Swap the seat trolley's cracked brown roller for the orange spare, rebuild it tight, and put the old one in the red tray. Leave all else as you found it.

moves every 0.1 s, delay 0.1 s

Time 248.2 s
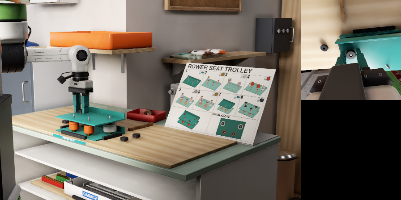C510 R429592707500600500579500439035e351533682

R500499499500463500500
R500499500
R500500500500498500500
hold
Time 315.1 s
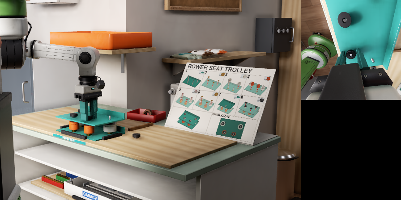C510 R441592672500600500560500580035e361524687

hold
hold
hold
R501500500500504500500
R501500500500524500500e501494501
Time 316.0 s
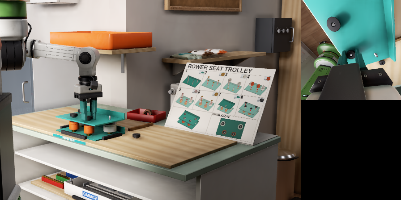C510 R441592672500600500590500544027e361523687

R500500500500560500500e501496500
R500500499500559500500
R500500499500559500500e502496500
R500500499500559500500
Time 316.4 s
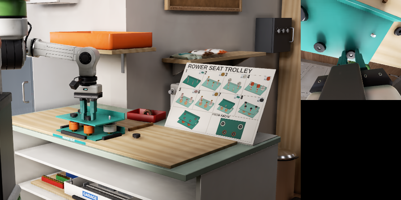C510 R441592672500600500592500462027e361521687

R500500500500559500500e502496500
R500500500500559500500
R500500500500559500500e502496500
R500500500500559500500
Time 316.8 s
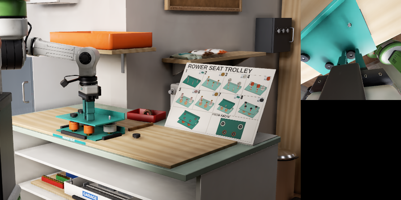C510 R442592672500600500532500405027e361520687

R500500500500559500500e502496500
R500500500500558500500
R500500500500558500500e502497500
R500500500500559500500
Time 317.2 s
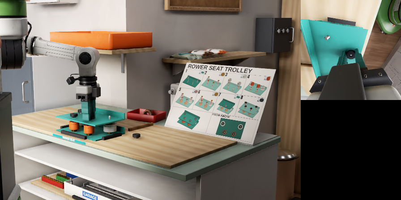C510 R442592672500600500451500413027e362519687

R500500500500559500500e502497500
R500500500500559500500
R500500500500559500500e501495500
R500500500500559500500
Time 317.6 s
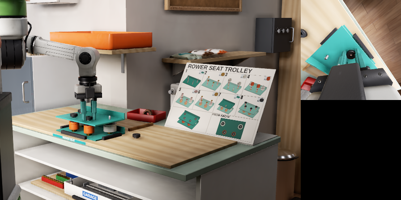C510 R441592672500600500402500479027e362518687

R500500500500559500500
R500500500500559500500e502499500
R501500500500558500500
R501500500500558500500e502496500
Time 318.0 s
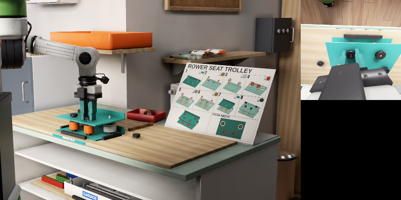C510 R441592672500600500420500560027e362517687

R501500500500555500510
R501500500500536500508
hold
hold
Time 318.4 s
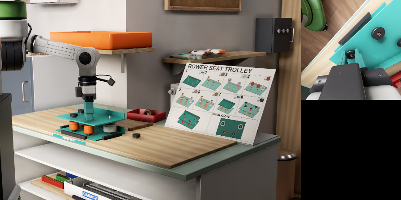C510 R441592672500600500478500598028e362517687

R500500500500496500500
R499500500500476500500e500498500
R500499500500454500500
R500499500500442500500e501501500
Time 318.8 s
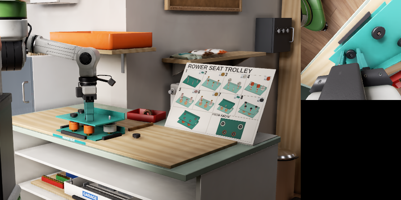C510 R442593672500600500475500597035e362517687

R500500499500440500500
R500500500501439500500e500501500
R500500500500439500500
R500499500500439500500e500500500
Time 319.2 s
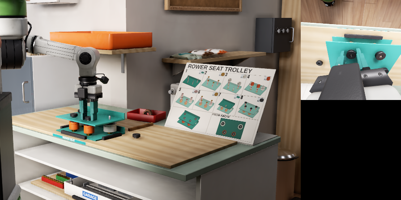C510 R442592672500600500407500538035e362517687

R500499500500440500500
R500500499500440500500e500501500
R500500500500439500500
R500499500500439500500e499500500
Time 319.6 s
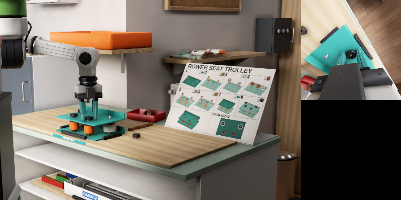C510 R442592672500600500411500454035e362518687

R500500500500439500500
R500500500500440500500
R500500500500440500500e499502500
R500500499500439500500
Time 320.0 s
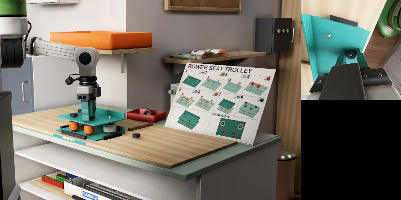C510 R442592672500600500479500402035e361520687

R500500499500439500500e501502500
R500500500500440500500
R500499500500444500480e500502500
R500499500500463500500
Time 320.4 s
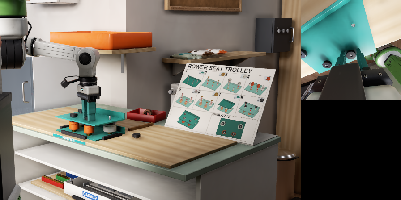C510 R442593672500600500561500421035e361521687

hold
hold
hold
hold
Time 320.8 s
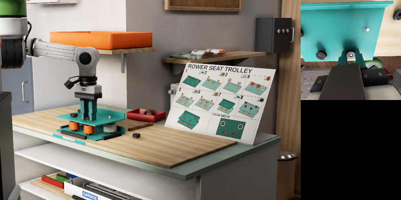C510 R442592672500600500583500445027e361521687

hold
hold
R500500499500523500500
R500500499500547500500e500497500
R500500499500558500500
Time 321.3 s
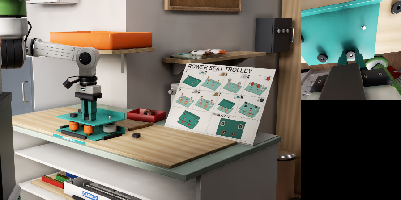C510 R442592672500600500569500428027e361521687

R500500500500559500500e500495500
R500500500500559500500
R500500500500559500500
R500500500500559500500e500496500
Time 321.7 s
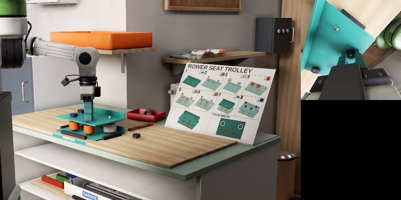C510 R442592672500600500502500400027e361519687

R500500500500559501500
R500500500500559501500
R500500500500559500500e501497500
R500500500500559500500
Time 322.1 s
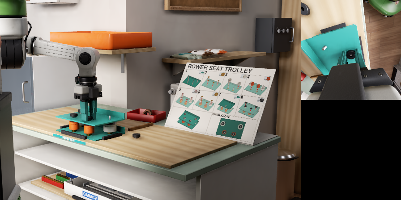C510 R442592672500600500420500440027e362519687

R500500500500559500500
R500500500500559500500e502498500
R500500500500559500500
R500500500500559500500e503497500
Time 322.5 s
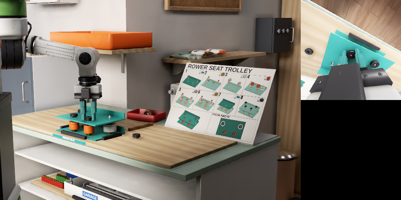C510 R441593672500600500402500521027e362518687

R501500500500559500500
R501500500500559500500e502496500
R501500500500555500500
R501500500500536500500
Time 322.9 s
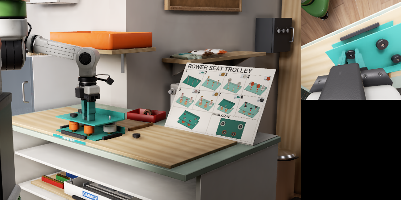C510 R441593672500600500449500586027e362517687

R501500500500516500500
hold
hold
R501500500500502500515
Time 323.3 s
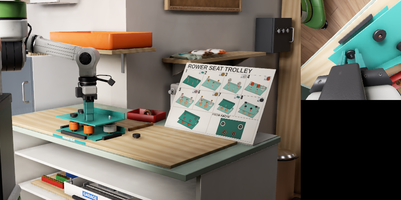C510 R441593672500600500468500595027e362517687

hold
hold
hold
hold
hold
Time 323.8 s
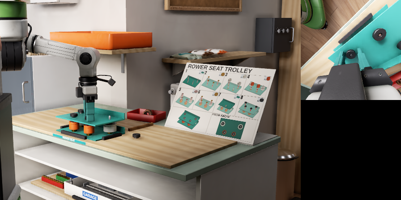C510 R442593672500600500469500595042e363517687

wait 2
R500495500500498500500
R500489500500494500500
R502485499500484500500
R506484499500473500500
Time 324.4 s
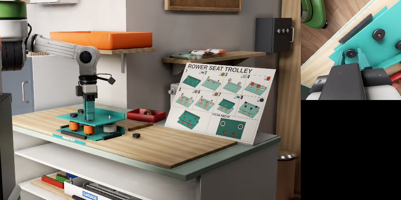C510 R442591672500600500466500594042e362516687

R516486497500461500500e514490504
R525490496501452500500e527490506
R532494495500447500500e534493507
R534497495500445500500e537496506
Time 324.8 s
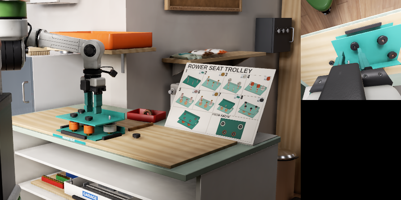C510 R446585671500600500430500572042e368512688

R536498495500444500500e538496505
R536500494500444500500e540497503
R536500494501444500500e538498502
R536500494501444500500e536499501
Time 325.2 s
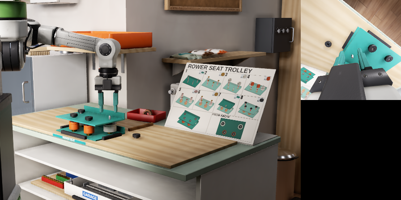C510 R460584669500600500400500501042e384510690

R536500495500444499500e538499498
R536502495500444499503e536499497
R533506495500444500500e535501496
R529511495500444500500e531504496
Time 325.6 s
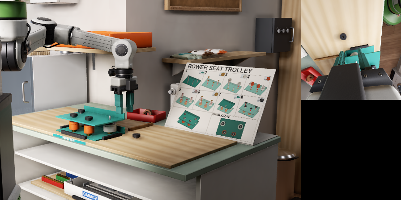C510 R477585667500600500438500422042e400510689

R519523497500446500500e523509497
R510532498501451500500
R503531500501465499500
R501523500500479499500
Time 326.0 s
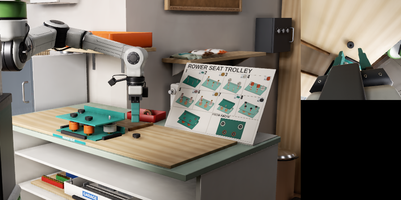C510 R486594665499600500510500400045e410514688

R500512500500490499500
R500504499500497500500
hold
hold
